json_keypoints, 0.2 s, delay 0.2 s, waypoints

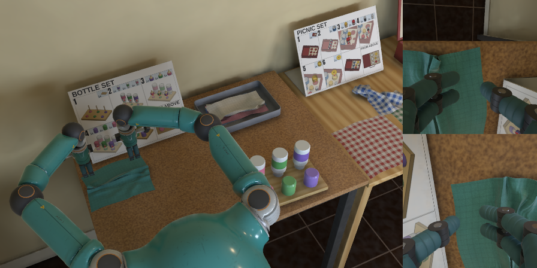R 641 4 78, 16 -2 -99, -98 6 -16, 21, tips 0 -20 145, 12 19 147, -12 19 147. L 644 182 77, 17 -1 -99, 98 -7 17, 22, tips 0 20 146, 12 -19 146, -12 -19 147. Base. Camera -559 194 1405, 63 -26 -73, -43 -90 -6
{"right": {"points": [621.5, 6.1, 196.1, 661.5, 2.7, 81.1, 620.6, 5.0, 74.3], "thumb": [0.0, -19.8, 145.4], "index": [11.5, 18.5, 146.7], "middle": [-11.5, 18.9, 146.7]}, "left": {"points": [623.5, 182.7, 194.8, 664.4, 180.1, 80.1, 622.7, 183.2, 73.0], "thumb": [0.0, 20.2, 145.5], "index": [11.5, -19.3, 146.4], "middle": [-11.5, -19.2, 146.5]}, "base": [0.0, 0.0, 0.000]}

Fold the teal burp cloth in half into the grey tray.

{"right": {"points": [631.1, 6.0, 164.0, 674.0, 2.1, 50.1, 633.0, 4.4, 42.3], "thumb": [0.0, -20.1, 145.5], "index": [11.5, 18.5, 146.4], "middle": [-11.5, 19.2, 146.1]}, "left": {"points": [630.4, 181.8, 163.0, 674.1, 178.8, 49.3, 632.6, 181.9, 41.2], "thumb": [0.0, 20.5, 145.6], "index": [11.5, -19.2, 146.4], "middle": [-11.5, -19.1, 146.6]}, "base": [0.1, -0.2, 0.000]}
